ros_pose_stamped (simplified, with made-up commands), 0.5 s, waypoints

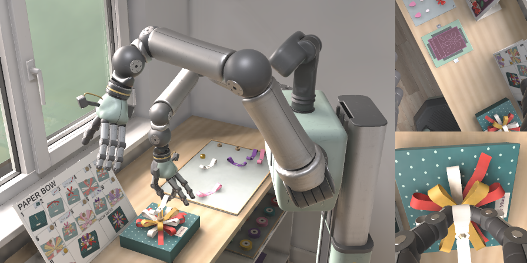R 456 -216 142, -6 5 -100, -91 41 8, 6, tips 0 -13 145, 23 91 138, 0 10 146, -23 90 139. L 589 197 550, 37 23 -90, 52 -85 0, 126, tips 0 76 145, 23 -74 147, 0 -74 147, -23 -74 147. Base. Camera 339 1317 1167, 0 -89 -45, -100 0 -1
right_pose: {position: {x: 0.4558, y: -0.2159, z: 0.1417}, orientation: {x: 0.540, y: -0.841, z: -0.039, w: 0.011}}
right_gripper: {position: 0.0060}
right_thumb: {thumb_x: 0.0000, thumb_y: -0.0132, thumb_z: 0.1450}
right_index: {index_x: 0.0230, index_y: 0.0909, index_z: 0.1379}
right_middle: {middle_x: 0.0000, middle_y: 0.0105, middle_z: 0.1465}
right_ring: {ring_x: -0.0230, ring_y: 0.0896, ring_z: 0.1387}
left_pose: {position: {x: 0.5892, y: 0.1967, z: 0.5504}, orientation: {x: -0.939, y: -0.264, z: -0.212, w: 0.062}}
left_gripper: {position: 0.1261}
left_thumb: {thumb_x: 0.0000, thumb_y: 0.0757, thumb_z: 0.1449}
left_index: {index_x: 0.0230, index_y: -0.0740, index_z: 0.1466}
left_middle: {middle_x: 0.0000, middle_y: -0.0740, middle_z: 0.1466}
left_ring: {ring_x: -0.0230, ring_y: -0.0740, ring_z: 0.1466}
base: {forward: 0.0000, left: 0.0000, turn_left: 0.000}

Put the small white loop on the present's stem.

right_pose: {position: {x: 0.4560, y: -0.2165, z: 0.1364}, orientation: {x: 0.540, y: -0.841, z: -0.039, w: 0.011}}
right_gripper: {position: 0.0000}
right_thumb: {thumb_x: 0.0000, thumb_y: -0.0123, thumb_z: 0.1449}
right_index: {index_x: 0.0230, index_y: 0.0966, index_z: 0.1340}
right_middle: {middle_x: 0.0000, middle_y: 0.0085, middle_z: 0.1455}
right_ring: {ring_x: -0.0230, ring_y: 0.0962, ring_z: 0.1341}
left_pose: {position: {x: 0.5891, y: 0.1967, z: 0.5504}, orientation: {x: -0.939, y: -0.264, z: -0.212, w: 0.062}}
base: {forward: -0.0001, left: 0.0000, turn_left: 0.000}
